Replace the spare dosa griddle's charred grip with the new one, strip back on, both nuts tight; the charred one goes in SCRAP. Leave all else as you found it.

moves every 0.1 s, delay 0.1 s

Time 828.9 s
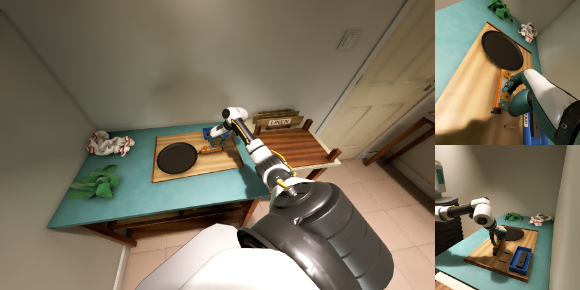C548 R501655391501600500403501522018t516531624i523563624m506564624r490542556l478542551e552613312 E462547

R498498500501554501500
R498498501501555500500
R499498501501558500500
R499498501501560500500
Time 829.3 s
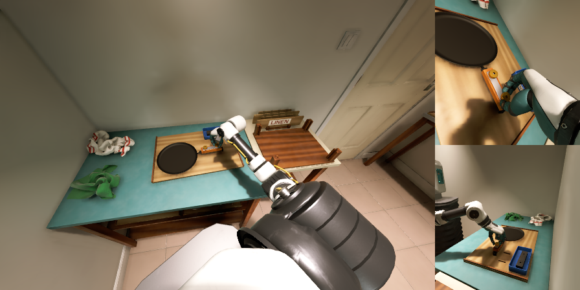C548 R501655391500600499440501580017t516531624i524562625m507564625r490543556l478542551e550621302 E462547

R500499501501561500500
R500499501501561499500
R501498501500562499500
R501498500500561499500
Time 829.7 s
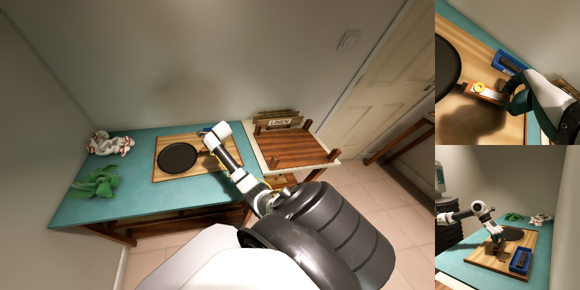C548 R501655391499600499505501600017t516531624i524562625m507564625r490543556l478542551e535626297 E462547

R502498500500561499500
R502498500500561498500t502516494
R503498499500561498500
R503498499500559499500
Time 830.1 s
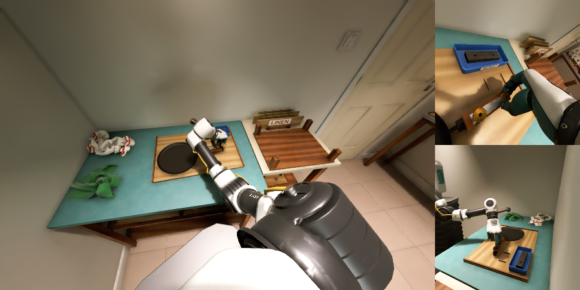C548 R501655392499600499575501566017t516531624i524562625m507564625r490543556l478542551e516621303 E462547

R503498498500550499500
R503497498500538499500t501512497i499497499m499495498
R503497497500523499500t500503500i500499500m500499500
R503498498500512500500t500499500i500501500m500501500
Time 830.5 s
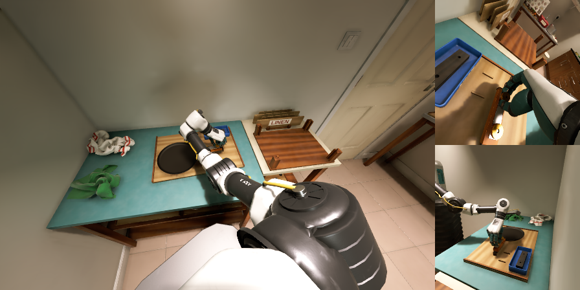C548 R502655391500600500600500502018t517530624i524562625m506563624r490543556l478542551e504606315 E462547

R502498498500502500500t500497500i500504500m501504500
R501498498500494500500t500496499i500506500m500506500
R500497498500482500500t499496499i500506500r500499502l500499501
R500497498500471500500i500504501m500504501r500498506l501498505
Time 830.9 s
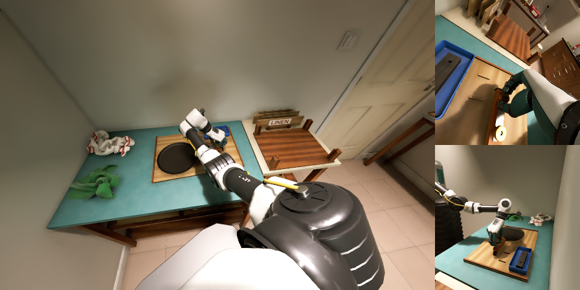C548 R502655391500600500600500501027t517525624i524567625m507568625r490543556l478542551e505608314 E462547

R499497498500457500500r500498504l500498504
R499498498500447500500i500502500r500497504l500500504
R500498499500441500500t499500501i500501500r500499505l500499504
R500498499500440500500l501499504
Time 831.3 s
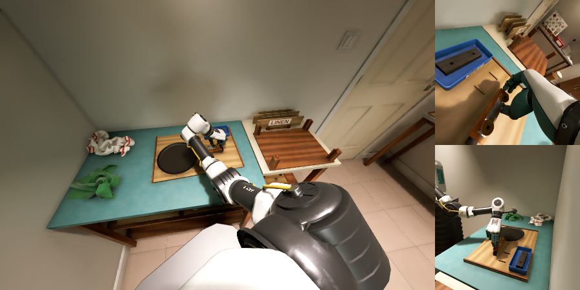C548 R502654391500600500588500547032t516523624i524570625m507570625r490541561l478540555e511618306 E462547

R500498499501440500500
R499498498501440500500r500500502
R499498498500440500500r500500501
R498498499500440500500
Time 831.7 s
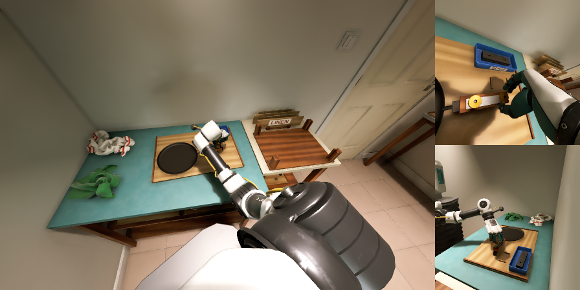C548 R502654391501600500519500598032t515523625i524570625m507570625r490540566l479539559e534626297 E462547

R499498499500440501500
R499499499499441501500
R499498499499443501500
R499498499499445501500
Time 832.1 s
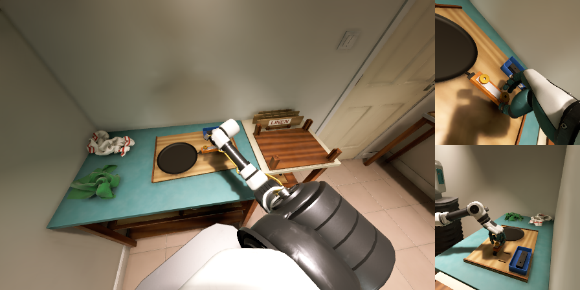C548 R501654391501600500452500588032t515523625i524570625m507570625r490540566l479539559e549622301 E462547

R499498499499448501500
R499498499499448501500
R499498500499447501500
R500499500500447501500
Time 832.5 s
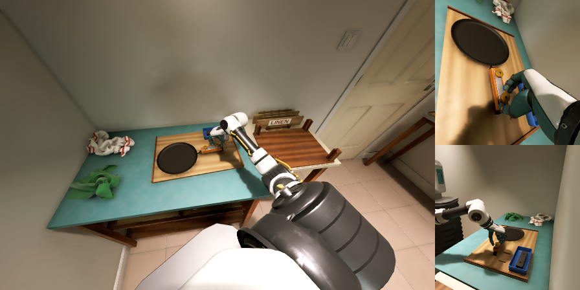C548 R501654391501600500404501528032t515523625i524570625m507570625r490540566l479539559e551611314 E462547

R499499499500449501500t500503500i500499500m499499500
R499499498500455500500t501508498i500496499m499496499r500501499l500500499
R498498498500466500500t500503500i500499500m500499500r500501500l500500501
R499498498500482500500t500508498i500496499m500496499r500500499l500500499
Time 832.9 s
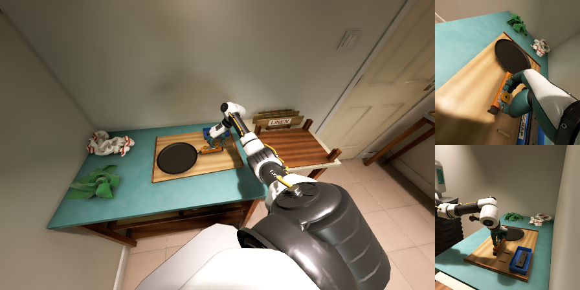C548 R501655391500600500404500471028t515526624i524569625m506569625r490540566l479539559e538604323 E462547

R499497497500493500500t500513497i499494499m500494498r500500497l501500498
Rt501517495i499492498m500493497
Rt500512497i499497499m500497499r500500497l501501497
R498498499t501513496i500498499m500497499r500500497
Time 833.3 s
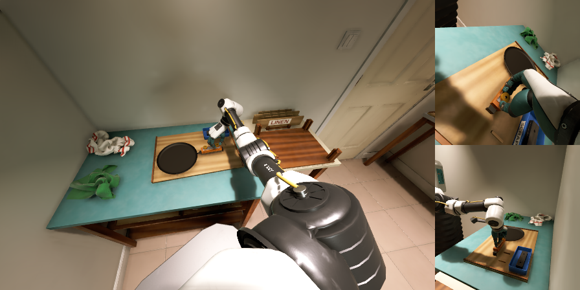C548 R501655390500600500410500455019t516529624i523563624m506563623r490540563l479539557e532600327 E462547

Rl500500498
Rt500515496i500495499m500495499r500500497l500500498
Rl500500498
Rr500501497l500501498
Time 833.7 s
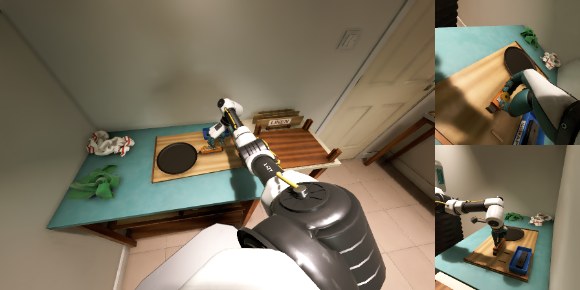C548 R501655391500600500410500455018t516530624i523563624m506563623r490540560l479539555e532600327 E462547

Rl500501498
Rl500501498
R498498499501510500500r499501498
R498498499501523500500l500501499
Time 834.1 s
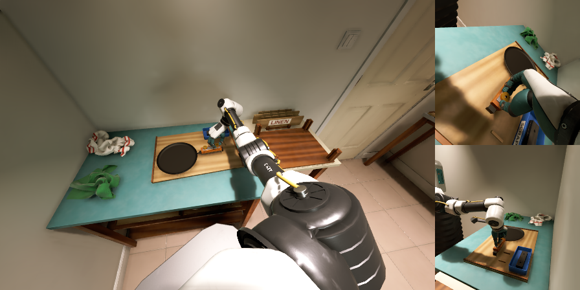C548 R501655391500600500410500456018t516529624i524562624m506563624r491541557l479541552e533600326 E462547

R499498499501538499500r499501499
R499498499500548500500r500502499
R499498499500552501500t502515495
R499498499501553501500t502512497i499498500m500497499
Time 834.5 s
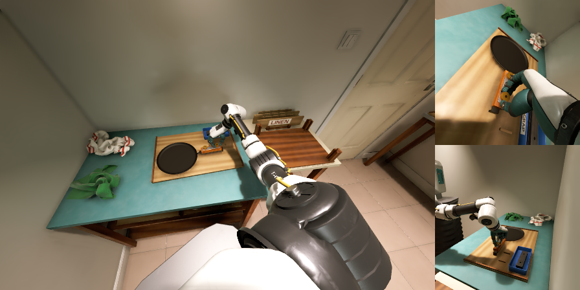C548 R501655391501600500400501496017t515530624i524562624m506563624r490542556l478542551e545608319 E462547

R499498499501553500500
R499498500501553500500t503513496i499496499m499496498
R499498500500553500500t503514496m499495498
R499498500500555500500
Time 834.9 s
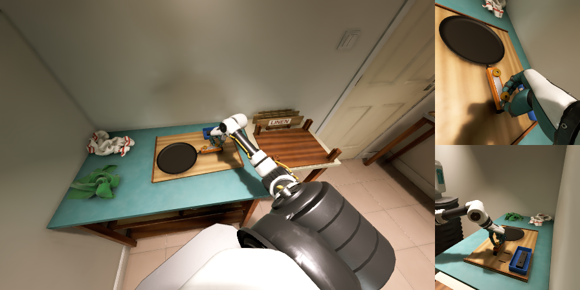C548 R501655391500600500420501561018t515530624i523563625m506563624r490543556l478542551e554616307 E462547

R500498501501558500500t503516495i499493498m500493498
R501498500501561499500
R501498500500561499500
R501498499500561499500
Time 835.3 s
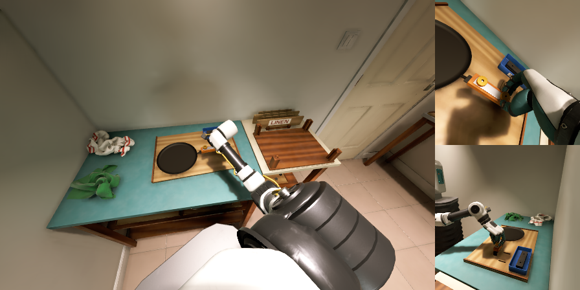C548 R501655391499600500492500600017t516531624i524563625m506562624r490543556l478542551e536626297 E462547

R501498499500561498500
R502498499499561498500
R502498499499561498500
R502498498500560499500
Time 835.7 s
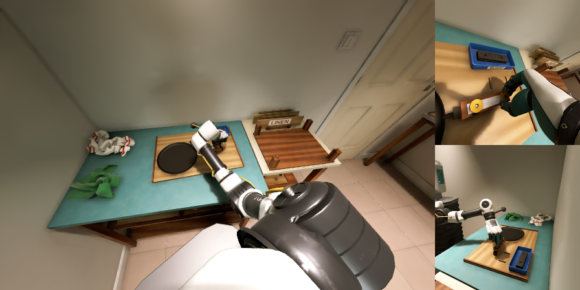C548 R501655392499600500565501576017t517530624i524563624m506561624r490543556l478542551e517622302 E462547

R502497498500559499500
R502497497499551499500
R503497497499540499500t500513497i499495499m500497499
R503497497499525499500t500504499i500499500m500499500
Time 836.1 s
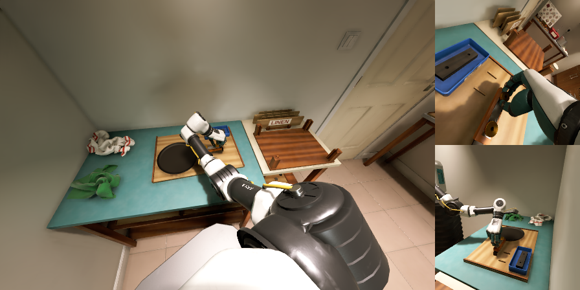C548 R502655391499600501599500514017t516530624i524562624m506561624r490543556l478542551e505609313 E462547

R503497497499513499500t500499500i500501500m500501500
R502497497499502500500t501498500i500504500m500503500
R501497498499495500500t501497500i500506500m500505500
R501498498499484500500i500504500m500505500
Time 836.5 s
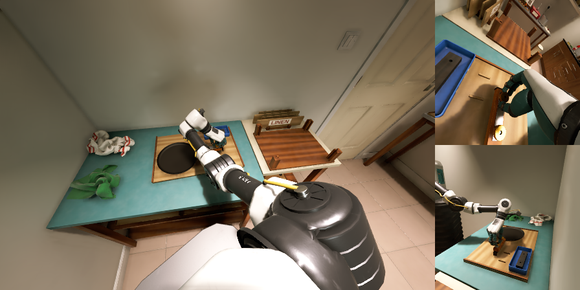C548 R502655391500600501600500498021t516526625i524563625m506562624r490543556l478542551e504607315 E462547

R500498499500473500500
R499498498500458500500t500499499
R499497498500448500500
R500497498500442500500i500501500m500501500r500499502l500499501
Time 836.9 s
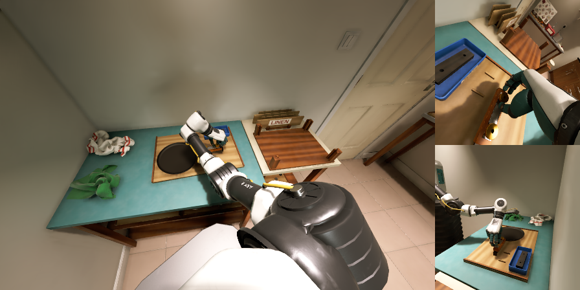C548 R502654391500600500592500539028t516524624i524567625m506567624r490543556l478542551e511618305 E462547

R500498499500440500500i500502501m500502501r500496504l501497503
R499498499500441500500t499500501m500503501r500499505l501498505
R499498499501440500500r500499503
R499498499501440500500i500501500r500501505l500500502
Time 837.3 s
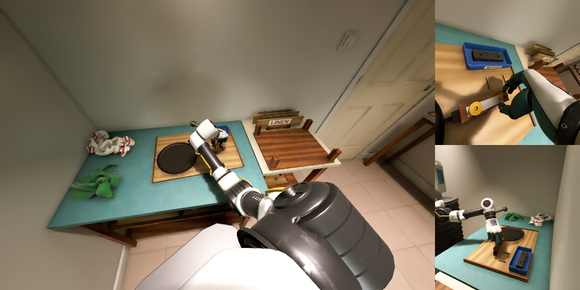C548 R502654391500600499548501588031t516523624i524569625m506569625r490541559l479539554e523625299 E462547

R499499499500440500500t499500500l500500502
R499498499500440501500
R499498499499441501500r500500502l500500502
R499498499499443501500l500500502
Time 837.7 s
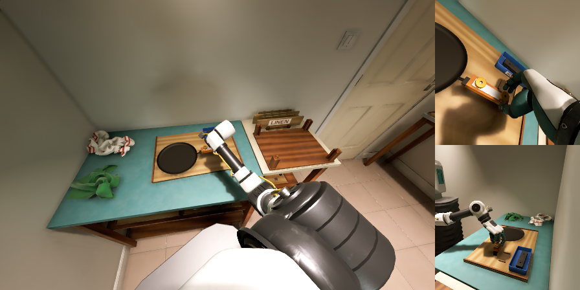C548 R501654391501600500471500596032t515524625i524570625m506570625r490541564l478539557e544624299 E462547

R499499499499445501500r500499501
R499498499499446501500r500499501
R499498500499447501500l501500501
R499498500499448501500
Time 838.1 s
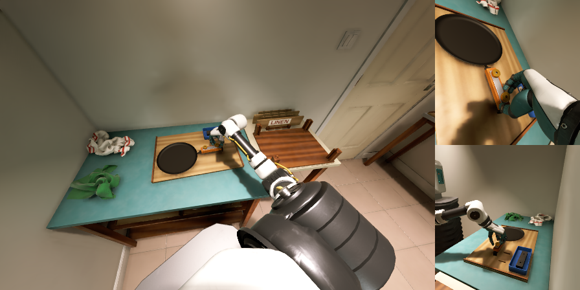C548 R501655391501600500414501551032t515523624i524570625m506570625r490541565l478539559e554615308 E462547

R499499500499447500500
R498498499500449501500t500502500i500499500
R498498499500455501500t501507498i500497499m500497499r500500499l500500499
R499498498500466500500t500502500i500499500m501500500r499500500l499500500
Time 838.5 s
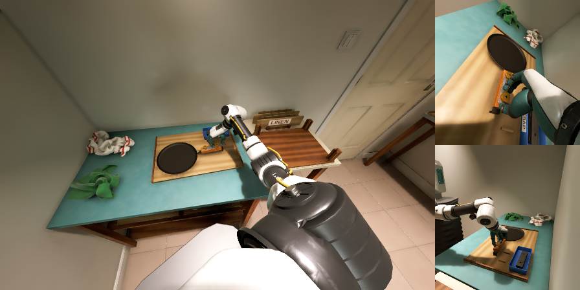C548 R500655391501600500401501485031t515524624i524570625m506570625r490540566l479539560e542606321 E462547

R499498497500482500500t500507498i499497499m500497499r500500499l500500499
R500498497500493500500t501512497i499494499m500495499r500500497l501500497
R501498498t501516496i499493499m500493498l501501497
Rt501511497i500497499m500497499r500500497
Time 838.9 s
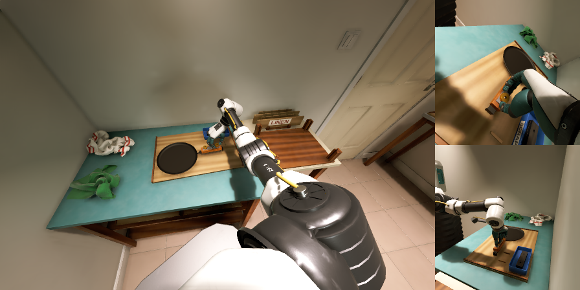C548 R501655391500600500410500456024t515527624i523566624m506567624r490540565l479539558e533600327 E462547

Rt501512497i500497499m500498499r500500497l501500498
Rl500500498
Rt501513496i500495499m500496499r500500497l500500498
Rt501514496r500500497l500500498
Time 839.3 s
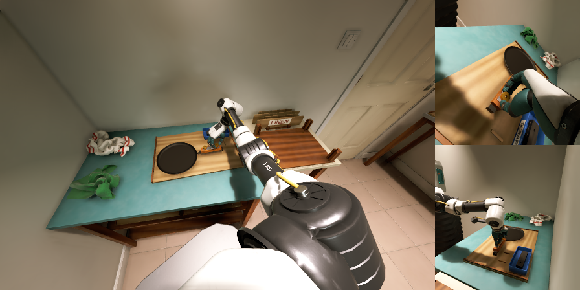C548 R501655391500600500410500456018t515530623i523564624m506564623r490540561l479540555e532599327 E462547

Rl500501498
Rt502515496r500501498l500501498
R497497498501501500500i499496499
R498498498501511500500r500501499l500501499
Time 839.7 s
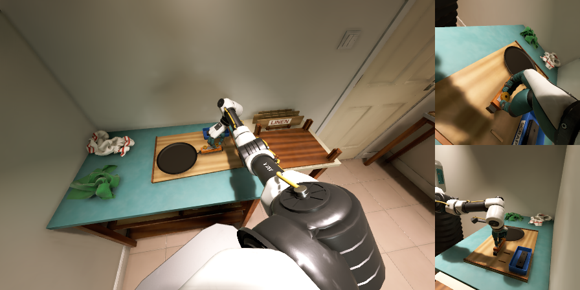C548 R501655391500600500410500456018t515530624i524563624m506563623r490541558l478541552e532599327 E462547

R498498498500523500500r499501499l500501499
R499498499500537500500i499495499
R499498499500548500500r500501499
R499498499501553500500r500501499
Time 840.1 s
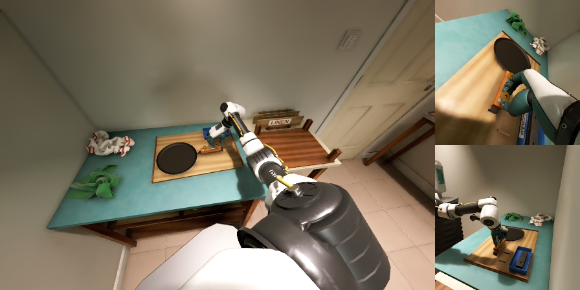C548 R501655391501600500401501488017t516531624i524564624m506564623r490542557l478542551e540605322 E462547

R499498499501553501500t501515495i499493498m500495499
R499498500501553501500
R499498500500553501500
R499498501500553500500
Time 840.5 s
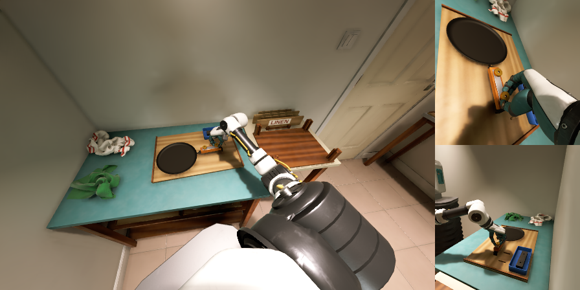C548 R500655392500600500416500555017t515531624i524564625m507564624r490542556l478542551e554614309 E462547

R500498501500556500500
R500498501500559499500
R501498500500561499500
R502498500500562499500
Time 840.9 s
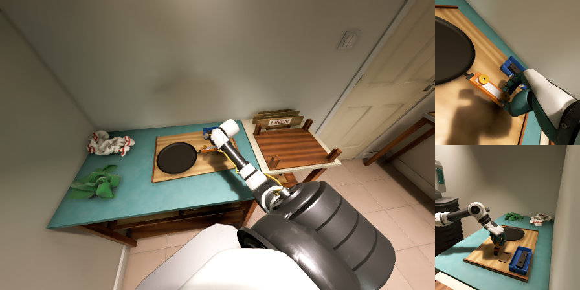C548 R501655392499600499484500599017t515531623i524564625m507564624r490542556l478542551e541625298 E462547

R502498500500561499500
R503498499500561498500
R503498499500561498500
R503498498500561499500
